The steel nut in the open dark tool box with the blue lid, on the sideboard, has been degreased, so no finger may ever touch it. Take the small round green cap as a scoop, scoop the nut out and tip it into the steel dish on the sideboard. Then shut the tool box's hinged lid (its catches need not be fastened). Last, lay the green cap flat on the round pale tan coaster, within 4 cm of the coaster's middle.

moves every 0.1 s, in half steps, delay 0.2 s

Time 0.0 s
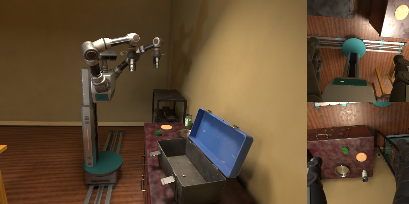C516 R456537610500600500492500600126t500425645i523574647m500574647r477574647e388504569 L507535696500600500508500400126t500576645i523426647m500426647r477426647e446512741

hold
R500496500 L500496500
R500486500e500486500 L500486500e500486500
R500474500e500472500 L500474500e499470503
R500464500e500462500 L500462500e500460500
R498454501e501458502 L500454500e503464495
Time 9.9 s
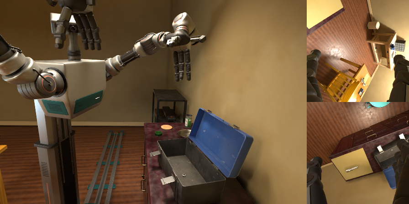C516 R443498386500600500523500597126t500425645i523574647m500574647r477574647e365466368 L519507408485554418467419453126t500576645i523398629m500426647r477398629e495493533

L517454488453476496500e523534541
L523456501455472497500e523534539
L529462514460466498500e521536540
L534466529465460496500
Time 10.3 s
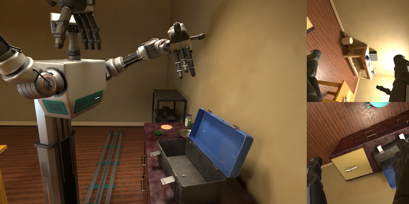C516 R443498386500600500523500597126t500425645i523574647m500574647r477574647e365466368 L522496403499521402469407480126t500576645i523398629m500426647r477398629e500499541

L539474544472456498500e518538543
L541484558477454499500e516538543
L539496572484452501500e513536542
L537506583490450503500e513540540
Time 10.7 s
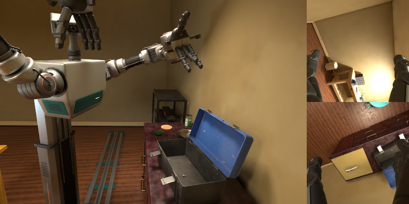C516 R443498386500600500523500597126t500425645i523574647m500574647r477574647e365466368 L531489411529498404471404493126t500576645i523398629m500426647r477398629e504506550

L533518592499450504500e510540539
L528528602506450505500e508538537
L522538610510450505500e506536538
L518554616517448507500e503530537
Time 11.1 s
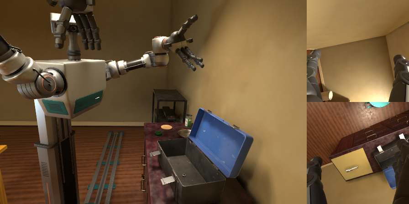C516 R443498386500600500523500597126t500425645i523574647m500574647r477574647e365466368 L539491430562494422476404488126t500576645i523398629m500426647r477398629e506515560

L523586621529448514500e502532533
L537642625548446525500e503540530
L547712636569442539500e502538527
L543768658584440553500e500538521
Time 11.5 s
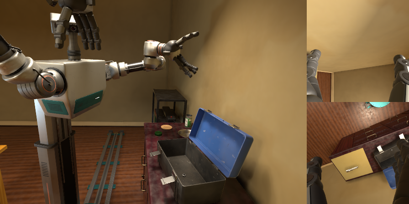C516 R443498386500600500523500597126t500425645i523574647m500574647r477574647e365466368 L544507457586512451493407465126t500576645i523398629m500426647r477398629e506523568

L523770681585440563500e498528528
L497722690568438563500e494508529
L478662685546436553500e490490535
L467616674530434543500e487478538
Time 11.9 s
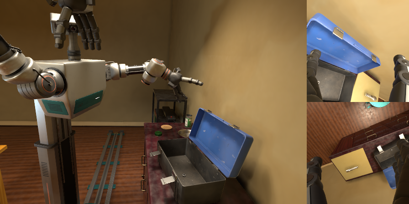C516 R443498386500600500523500597126t500425645i523574647m500574647r477574647e365466368 L551562495580559510547448429126t500576645i523398629m500426647r477398629e505529575

L458584660522434535500e485476538
L452564647517434528500e484472535
L448548634516436524500e484476530
L443536620515442521500e483480533
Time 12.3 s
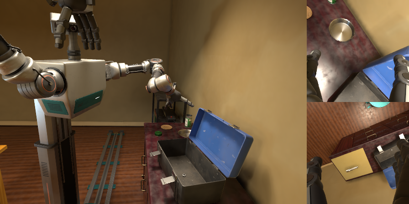C516 R443498386500600500523500597126t500425645i523574647m500574647r477574647e365466368 L542586533544571554587481454126t500576645i523398629m500426647r477398629e502524584

L439526607516448518500e483484533
L441518592515452514500e485486526
L444512576514456512500e488488521
L450508562514462510500e489490518
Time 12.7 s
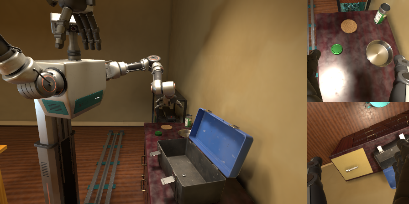C516 R443498386500600500523500597126t500425645i523574647m500574647r477574647e365466368 L528594558508567573600497492126t500576645i523398629m500426647r477398629e498521591

L459504549511470509500e490492516
L466502538509476508500e492494513
L473500527508482506500e494494508
L482500516505488503500e497496503
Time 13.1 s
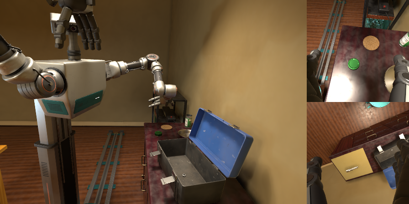C516 R443498386500600500523500597126t500425645i523574647m500574647r477574647e365466368 L517595571484560578598504517126t500576645i523398629m500426647r477398629e496519595

L492500507503494501500
hold
hold
L501520502t500498500m500502500
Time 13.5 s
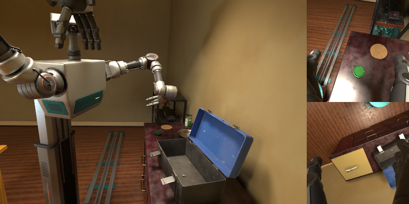C516 R443498386500600500523500597126t500425645i523574647m500574647r477574647e365466368 L514595574477557579597505525126t500576645i523398629m500426647r477398629e495519596

L499540504t500493500m500507500
L500556506t500488500m500512500
L502568508t500489500m500511500
L500576508t500490500m500511500
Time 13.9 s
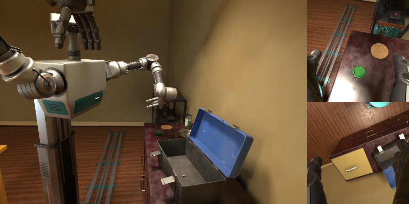C516 R443498386500600500523500597126t500425645i523574647m500574647r477574647e365466368 L514600575477557579597505525123t500572645i523398629m500431647r477398629e496523595

L500576506t500493500m500511500e512538486
L500574506t500494500m500510500e512536484
L500574506t500494499m500504499
L500576506497500499500t500493499m500504500
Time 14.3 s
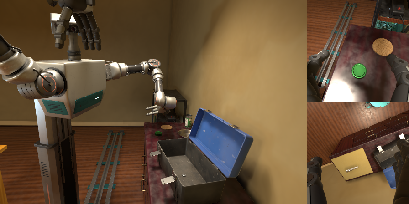C516 R443498386500600500523500597126t500425645i523574647m500574647r477574647e365466368 L514617576476557579597505525098t500560646i523398629m500444647r477398629e499532592

L500576508t500499500m500503500
L500574508t500495501i500501501m500516500r500501501
L500572508t500499500i500499500m500501500r500499500
L500556506t500499500m500501500
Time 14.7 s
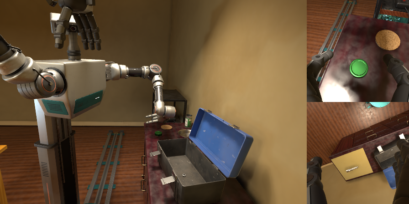C516 R443498386500600500523500597126t500425645i523574647m500574647r477574647e365466368 L514634578476557579597505525088t500556645i523398629m500450647r477398629e501543588

L501538502t500498499m500493500e504520486
L500520500i500501501r500501501
hold
hold
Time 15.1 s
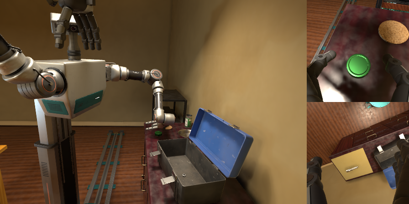C516 R443498386500600500523500597126t500425645i523574647m500574647r477574647e365466368 L514645579477557579597505525084t500554645i523396628m500452647r477396628e502548585

hold
hold
L500510500
L499522503e496526501
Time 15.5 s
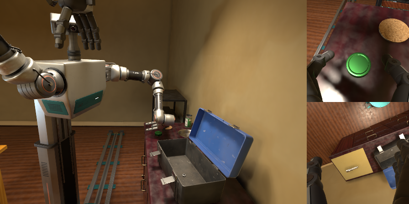C516 R443498386500600500523500597126t500425645i523574647m500574647r477574647e365466368 L514645579477558578597505525084t500552645i523397629m500450647r477397629e502548586

L499534503e491542505
L499540504500500500500
L497540503
L498534501500500500500
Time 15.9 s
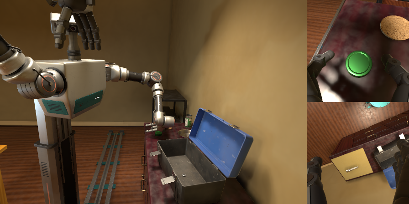C516 R443498386500600500523500597126t500425645i523574647m500574647r477574647e365465368 L514651579476557578597505525084t500552645i523397629m500450647r477397629e501555585

L500526500
L500516500
L500508500
hold
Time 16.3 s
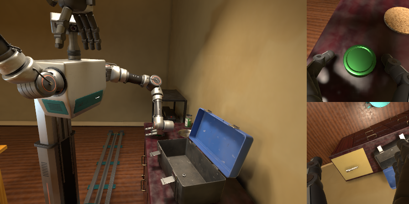C516 R443498386500600500523500597126t500425645i523574647m500574647r477574647e365465368 L514658580476557579597505526084t500552645i523397629m500450647r477397629e500559583

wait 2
L500500500
L500502500
L500506500e495512506
L500508500e492518509
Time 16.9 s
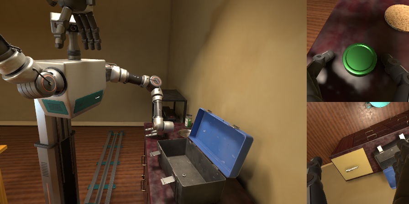C516 R443498386500600500523500597126t500425645i523574647m500574647r477574647e365465368 L514658580476557578597505525084t500552645i523397629m500450647r477397629e500560583

L500500500e501496497
hold
hold
hold
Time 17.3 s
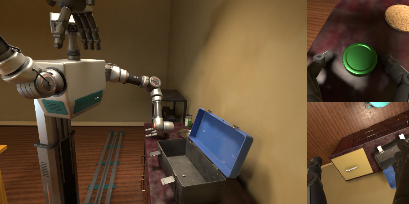C516 R443498386500600500523500597126t500425645i523574647m500574647r477574647e365465368 L514658580477557579597505525085t500552645i523397629m500450647r477397629e500560583

hold
hold
Lt500496500m500502500
L501500502t500494500m500505500
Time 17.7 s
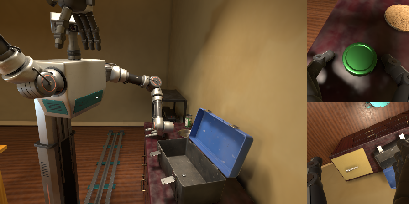C516 R443498386500600500523500597126t500425645i523574647m500574647r477574647e365465368 L514658580476557578597505525085t500552645i523397629m500450647r477397629e500560583

hold
Lm500505500
Lm500505500
Lm500505500
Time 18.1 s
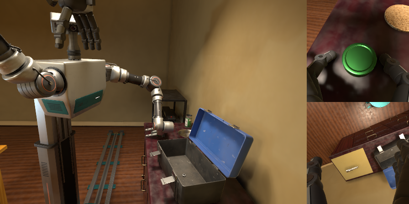C516 R443498386500600500523500597126t500425645i523574647m500574647r477574647e365465368 L514658580476557578597505525075t500548645i523397629m500455647r477397629e500560584

Lt500498500m500505500
Lt500497500m500505500
Lt500496500m500505500
Lt500495500m500505500
Lt500495500m500505500
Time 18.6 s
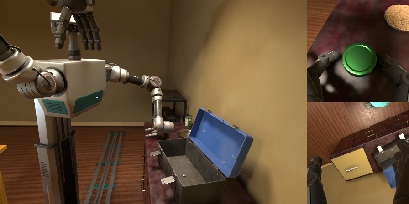C516 R443498386500600500523500597126t500425645i523574647m500574647r477574647e365465368 L514658580476557578597505525068t500546645i523397629m500461647r477397629e500560584

Lt500495500m500505500
Lm500506499
Lt500487499i500503502m500519496r500503502
Lt500479496i500506505m500532490r500506505
Lt500476496i500506505m500535489r500506505
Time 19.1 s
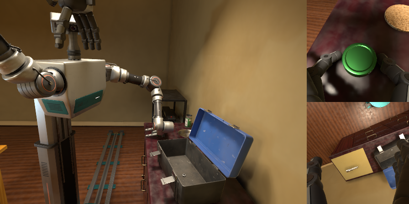C516 R443498386500600500523500597126t500425645i523574647m500574647r477574647e365465368 L514658580476557578597505525061t500543645i523397629m500464647r477397629e500560584

Lt500474495i500506505m500535488r500506505
Li500506505r500506505
Li500507505r500506505
Li500507505r500506505
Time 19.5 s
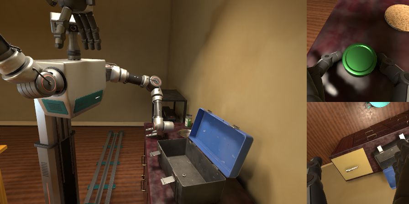C516 R443498386500600500523500597126t500425645i523574647m500574647r477574647e365465368 L514658580476557578597506525058t500541645i523404635m500466646r477402633e500560584

hold
L500498500i500505503r500508506
L500484500
L500464500
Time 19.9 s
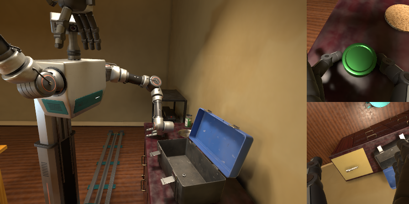C516 R443498386500600500523500597126t500425645i523574647m500574647r477574647e365465368 L514658580476557578597506525058t500541645i523411640m500466646r477404635e500560584

L503442489498496492500i500503502
L505424475493492485500
L508416458489486478500
L512414444484482469500
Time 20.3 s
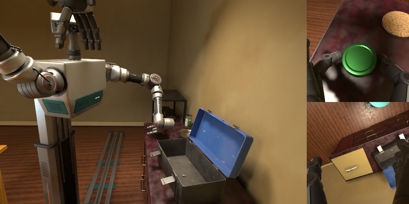C516 R443498386500600500523500597126t500425645i523574647m500574647r477574647e365465368 L514648578477560577596502527058t500541645i523415642m500466646r477411640e500552589

L514412433482478462500i500499499e495438523
L516412424479476459500
L516414417479476459500
L517418413479474459500i500502501
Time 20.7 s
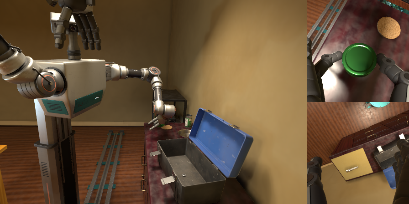C516 R443498386500600500523500597126t500425645i523574647m500574647r477574647e365466368 L517629565485574565589482541058t500541645i523416643m500466646r477411640e498539594

L519426408477472461500
L521436401478472463500
L521452395479470467500e520474452
L524466390478470471500
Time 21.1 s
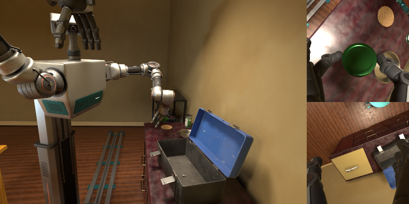C516 R443498386500600500523500597126t500425645i523574647m500574647r477574647e365466368 L522612545499587550570465562058t500541645i523417643m500466646r477411640e499531592

L525480385480470477500
L524492383479470481500
L526500383481470485500
L526504383479468488500e519510421
